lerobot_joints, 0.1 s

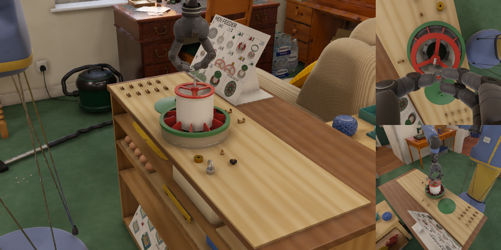R joints 112 44 -122 122 -67 4 5, 642 -242 232, 0 2 -100, -93 36 1, 11, tips 0 -19 159, 15 15 160, -15 13 160. Torso joints 786. Base. Camera 66 -1439 706, 38 81 -46, 90 -43 -1
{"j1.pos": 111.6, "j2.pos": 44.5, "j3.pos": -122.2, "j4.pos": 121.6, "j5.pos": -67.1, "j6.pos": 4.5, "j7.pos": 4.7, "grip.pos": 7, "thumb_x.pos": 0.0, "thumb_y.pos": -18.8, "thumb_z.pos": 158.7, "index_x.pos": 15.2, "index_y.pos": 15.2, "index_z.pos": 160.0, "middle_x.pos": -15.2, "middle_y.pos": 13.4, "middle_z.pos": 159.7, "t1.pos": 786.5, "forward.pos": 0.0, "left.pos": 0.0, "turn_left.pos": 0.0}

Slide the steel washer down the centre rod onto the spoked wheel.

{"j1.pos": 111.7, "j2.pos": 44.7, "j3.pos": -122.6, "j4.pos": 120.6, "j5.pos": -67.6, "j6.pos": 4.5, "j7.pos": 1.6, "grip.pos": 0, "thumb_x.pos": 0.0, "thumb_y.pos": -16.7, "thumb_z.pos": 157.1, "index_x.pos": 15.2, "index_y.pos": 13.1, "index_z.pos": 158.8, "middle_x.pos": -15.2, "middle_y.pos": 11.4, "middle_z.pos": 158.7, "t1.pos": 786.7, "forward.pos": 0.0, "left.pos": 0.0, "turn_left.pos": 0.0}
